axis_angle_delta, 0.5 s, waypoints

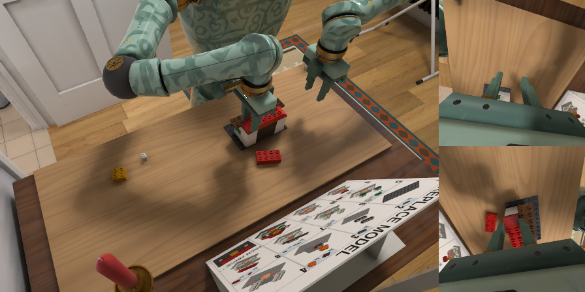R 492 -225 888, 0 1 -100, -100 -2 0, 30. L 485 -8 887, 0 0 -100, 100 2 0, 39. Base. Camera 872 -528 1470, -50 28 -82, 49 87 0

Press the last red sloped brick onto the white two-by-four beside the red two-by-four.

right position: -0.3 0.1 -0.8; gripper: 2.1
left position: 0.0 0.0 0.0
base: 0.0 0.0 0.0
